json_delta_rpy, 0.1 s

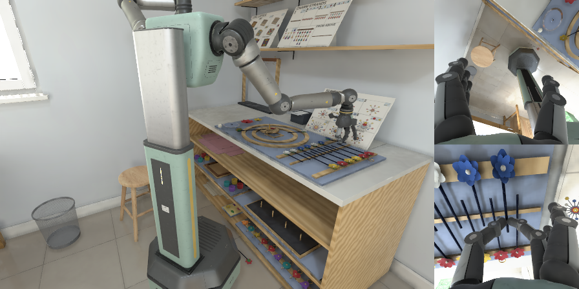R 508 -641 861, 9 -5 -100, 88 -47 10, 0, tips 0 -9 145, 23 78 145, 0 9 146, -23 78 145. L 410 329 1265, 0 0 -100, 0 -100 0, 126, tips 0 76 145, 23 -74 147, 0 -74 147, -23 -74 147. Base. Camera -782 -694 1308, 77 50 -38, 54 -84 -2

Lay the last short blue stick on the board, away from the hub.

{}
